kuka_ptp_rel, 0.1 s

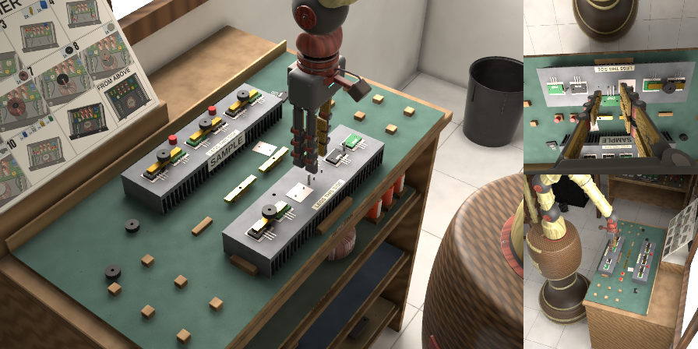R joints 53 -4 41 108 -1 34 2, 287 -342 131, 0 -1 -100, 81 59 -1, 35. Torso joints 218. Base. Camera 616 502 890, -20 -72 -67, -96 28 -2

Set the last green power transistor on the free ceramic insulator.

PTP_REL {A1 -1.24, A2 0.04, A3 0.40, A4 0.33, A5 0.01, A6 -0.78, A7 1.23}
GRIP(0.0)
